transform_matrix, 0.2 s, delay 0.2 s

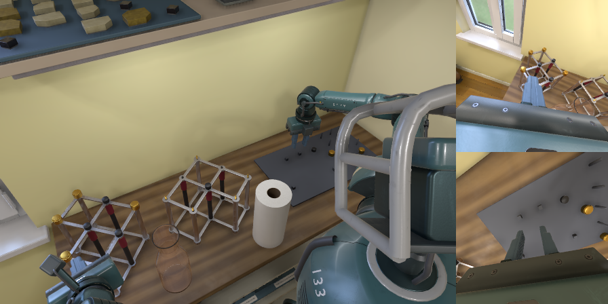R 366 -585 104, 2 -2 -100, -69 -73 0, 32. L 537 205 317, 82 -30 -49, -34 -94 1, 0. Base. Camera 123 308 906, 38 -62 -69, -85 -52 -1
right matrix: 0.726 -0.687 0.022 0.366 -0.687 -0.727 -0.025 -0.585 0.033 0.002 -0.999 0.104; gripper: 0.032
left matrix: 0.464 -0.341 0.817 0.537 -0.163 -0.940 -0.300 0.205 0.871 0.006 -0.492 0.317; gripper: 0.000
base: 0.000 0.000 0.000

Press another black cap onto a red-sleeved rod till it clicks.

right matrix: 0.727 -0.687 0.003 0.337 -0.687 -0.727 -0.012 -0.668 0.011 0.007 -1.000 0.074
left matrix: 0.465 -0.341 0.817 0.537 -0.163 -0.940 -0.299 0.205 0.870 0.006 -0.492 0.317
